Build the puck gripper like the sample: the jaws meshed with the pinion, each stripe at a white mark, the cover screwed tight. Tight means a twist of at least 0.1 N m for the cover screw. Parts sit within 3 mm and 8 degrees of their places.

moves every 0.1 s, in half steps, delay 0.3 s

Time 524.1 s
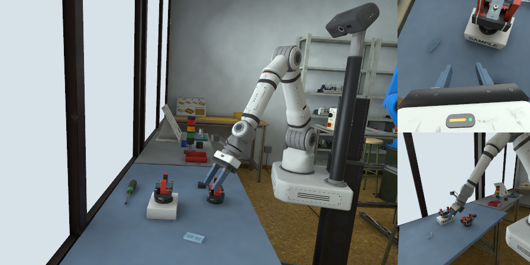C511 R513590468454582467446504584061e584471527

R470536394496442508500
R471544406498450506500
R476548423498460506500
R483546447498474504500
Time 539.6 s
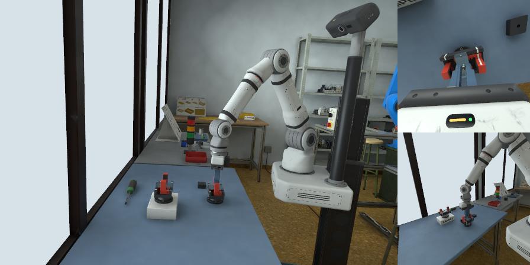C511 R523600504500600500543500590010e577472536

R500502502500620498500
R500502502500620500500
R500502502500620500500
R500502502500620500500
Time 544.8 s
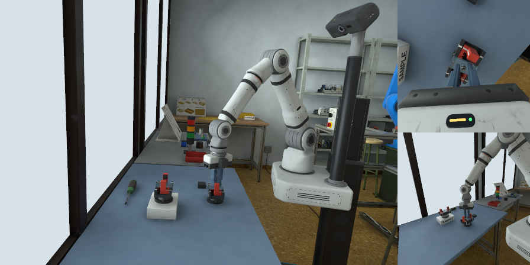C511 R523600505500600500570500571016e577472535

R500500500500388500500
R500500500500426500500
hold
hold
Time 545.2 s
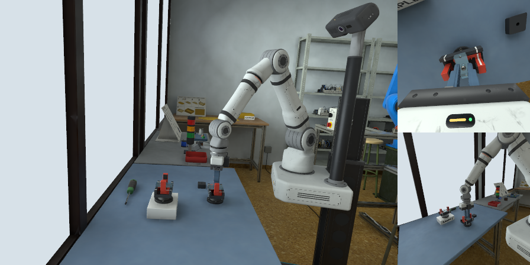C511 R523600505500600500495500600016e576472535

R500500500500500500485
hold
hold
hold
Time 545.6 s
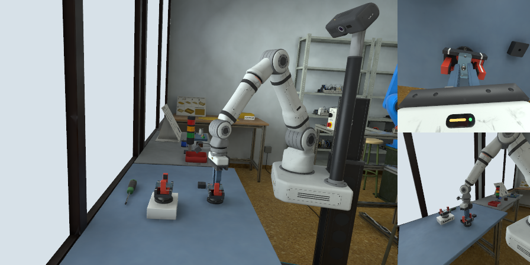C511 R523600505500600500473500596016e576472535

hold
hold
hold
hold
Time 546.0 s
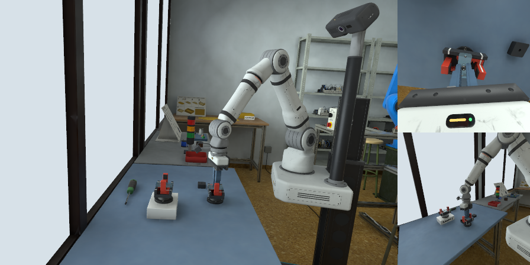C511 R523600505500600500473500596010e576472535

R500500500500546500500
R500500500500594500500
R500500500500618500500
R500500500500618500500
R500500500500618500500
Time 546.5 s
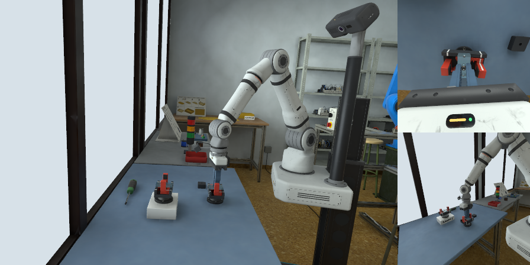C511 R523600505500600500503500600010e576472535

R500500500500620500500
R500500500500620500500
R500500500500620500500
R500500500500620500500
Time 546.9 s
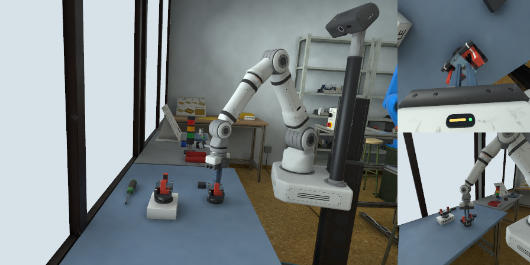C511 R523600504500600500576500565010e576472535

R500500500500620500500
R500500500500620500500
R500500500500620500500
R500500500500620500500
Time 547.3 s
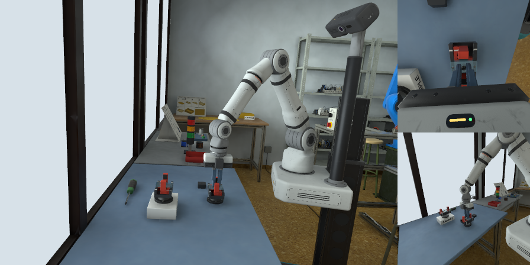C511 R523600504500600500599500487010e576472535

R500500500500620500500
R502500500500620500500
R502500500500620500500
R502500500500620500500
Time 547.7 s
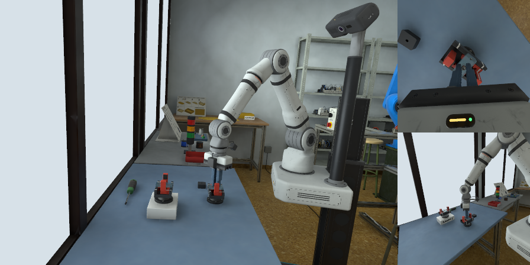C511 R523600504500600500557500418010e576472535

R502500500500620500500
R502500500498620500500
R502500500500620500500
R502500500500620500500
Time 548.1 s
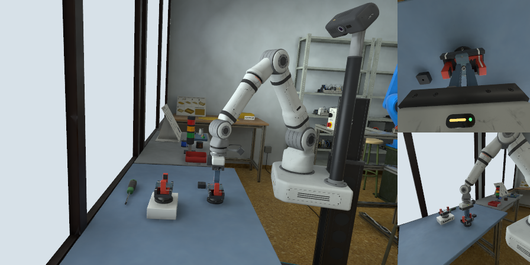C511 R523600505500600500476500403010e576472535

R500500500500618500500
R500500500500618500500
R500500500500620500500
R500500500500620500500
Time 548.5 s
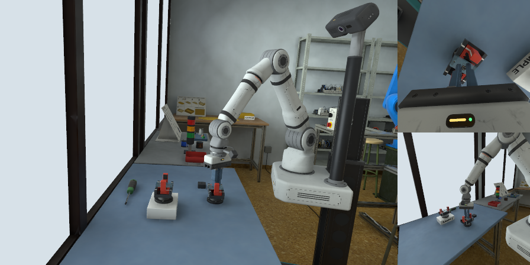C511 R523600505500600500412500452010e576472535

R500500500500620500500
R500500500500620500500
R500500500500612500510
R500500500500574500506
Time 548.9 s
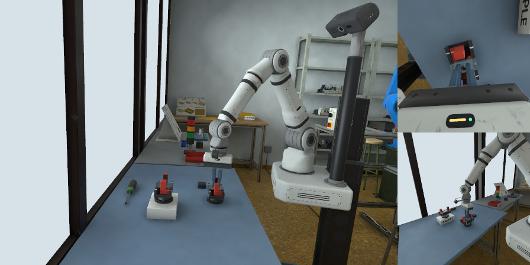C511 R523600505500600500406500533010e576472535

hold
hold
R500502500500492500500
R500500500500454500500
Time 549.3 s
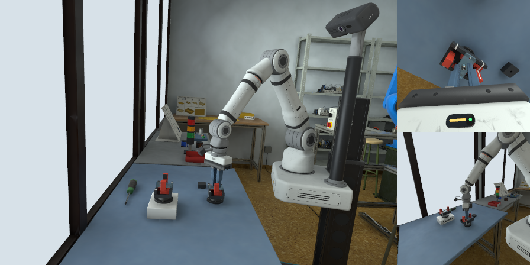C511 R523600505500600500436500577016e576472535

R500500500500410500500
R500500500500386500500
R500502500500380500500
R500500500500380500500
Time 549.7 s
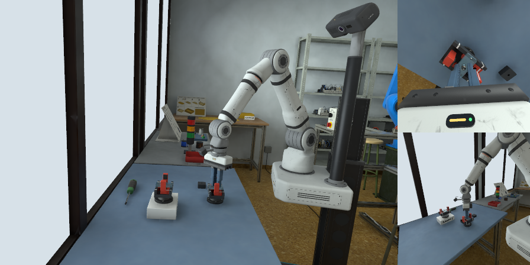C511 R523600505500600500416500554016e577472535

R500500500500380500500
R500500500500382500500
R502500500500382500500
R500500500500380500500
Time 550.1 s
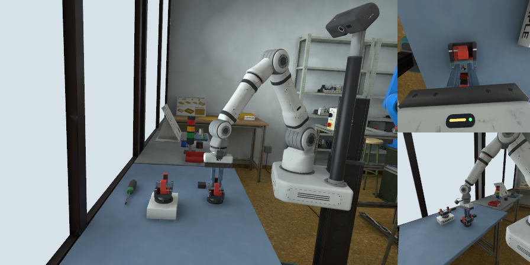C511 R523600505500600500407500464016e576472535

R500500500500380500500
R500500500500380500500
R500500500500380500500
R500500500500380500500
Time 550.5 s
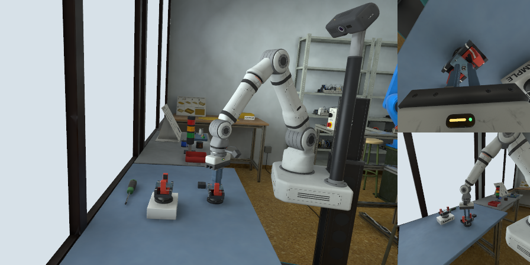C511 R523600504500600500455500411016e576472535

R500500500500382500500
R500500500500382500500
R500502500500380500500
R500500500500380500500
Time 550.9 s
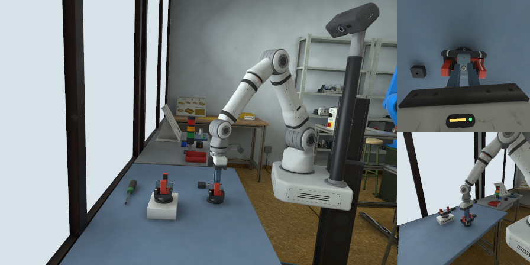C511 R523600504500600500536500407016e577472535

R500500500500380500500
R500500500500380500500
R500500500500380500500
R500500500500382500500
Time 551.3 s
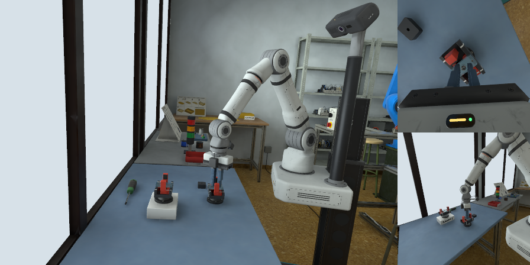C511 R523600505500600500593500464016e576472535

R500500500500382502500
R500500500500380502500
R500500500500380500500
R500500500500380500500
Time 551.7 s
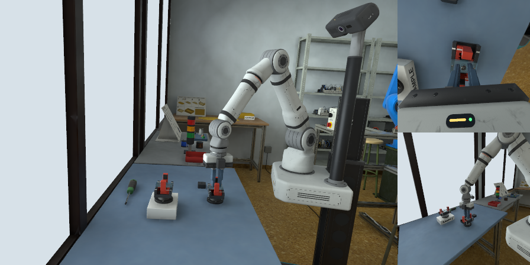C511 R523600505500600500589500545016e577472535

R500500500500380500500
R500500500500380500500
R500500500500388500500
R500500500500428500500
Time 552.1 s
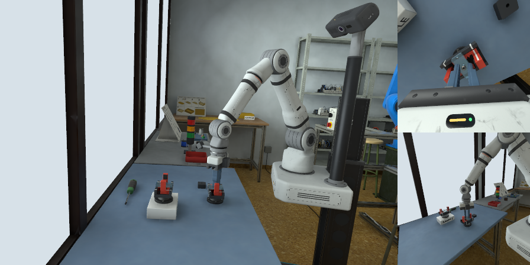C511 R523600504500600500525500597016e577472535

R500500502500470500500
hold
R500500500500500500484
hold
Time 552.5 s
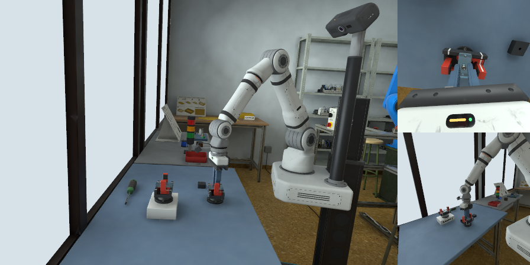C511 R523600505500600500473500596016e576472535

hold
hold
hold
hold
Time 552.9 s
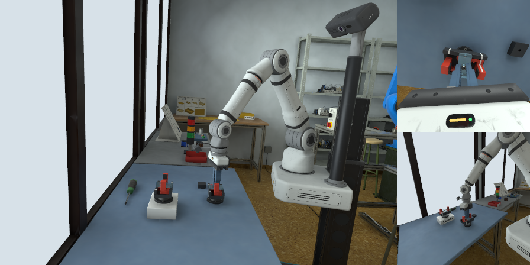C511 R523600505500600500472500596010e576472535

R500500500500548500500
R500500500500594500500
R500500500500618500500
R500500500500618500500
R500500500500620500500
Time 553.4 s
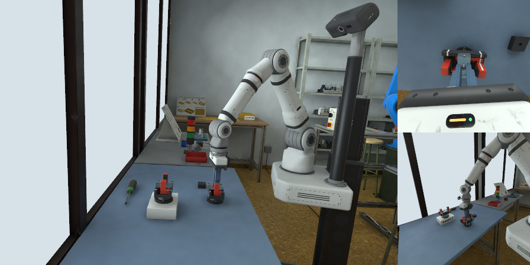C511 R523600505500600500503500600010e576472535

R500500500500620500500
R500500500500620500500
R500500500500618500500
R500500500500618500500
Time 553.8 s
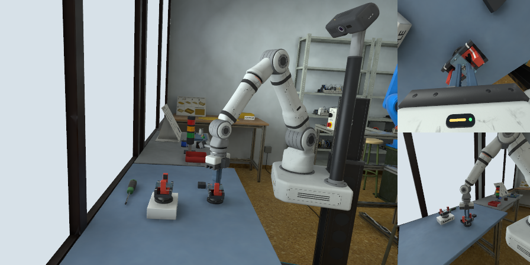C511 R523600504500600500576500565010e576472535

R500500500500620500500
R500500500500620500500
R500500500500620500500
R500500500500620500500
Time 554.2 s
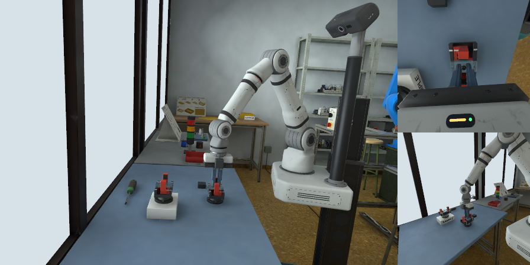C511 R523600504500600500599500487010e576472535

R500500500500620500500
R500500500500618500500
R500500500500618500500
R500500500498620500500
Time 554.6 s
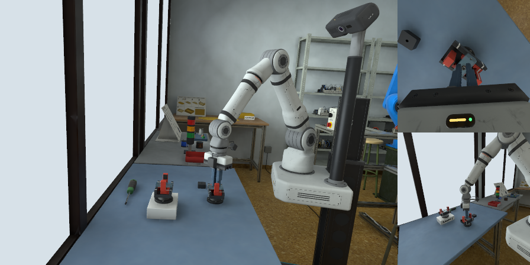C511 R523600505500600500556500417010e576472535

R500500500500620500500
R500500500500620500500
R500500500500620500500
R500500500500620500500
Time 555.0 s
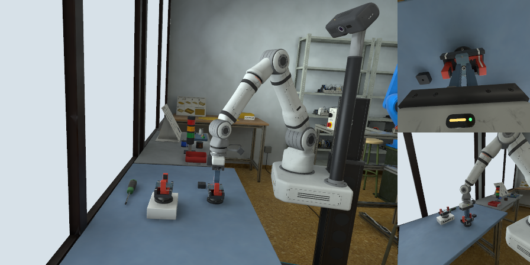C511 R523600505500600500477500403010e576472535

R500500500500620500500
R500500500500618500500
R500500500500618500500
R500500500500620500500
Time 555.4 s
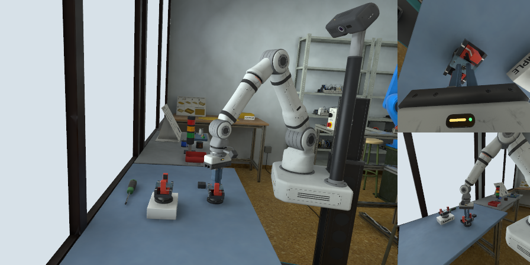C511 R523600505500600500412500453010e576472535

R500500500500620500500
R500500500500620500500
R500500500500612500510
R500500500500574500506
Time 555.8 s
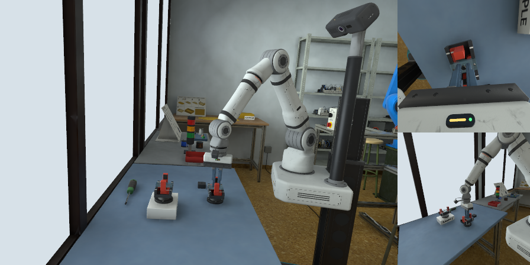C511 R523600505500600500406500534010e576472535

hold
hold
hold
hold
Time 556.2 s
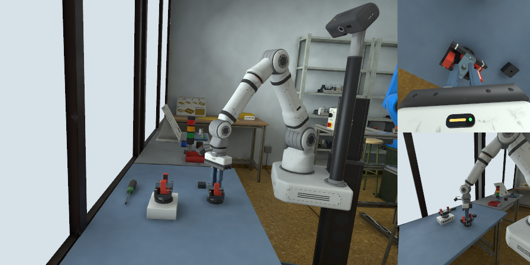C511 R523600505500600500436500577016e576472535

R500500500500492500500
R500500500500454500500
R500500500500410500500
R500502500500386500500
R502500500500382500500
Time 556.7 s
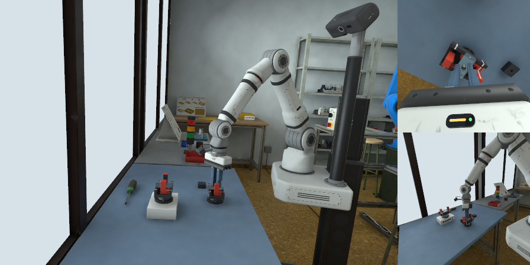C511 R523600505500600500433500574016e576472535

R500500500500380500500
R500502500500380500500
R500502500500380500500
R500500500500380500500
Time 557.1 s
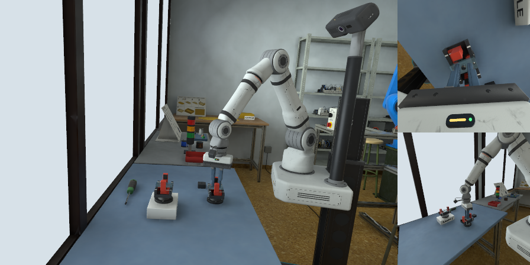C511 R523600505500600500400500505016e577472535

R500500500500380500500
R500500500500382500500
R500500500500382500500
R500500500500380500500
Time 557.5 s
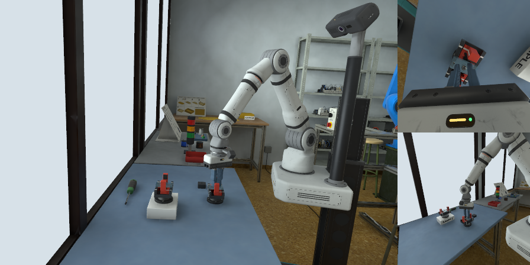C511 R523600504500600500430500429016e577472535

R500500500500380500500
R500500500500380500500
R500500500500380500500
R500500500500380500500
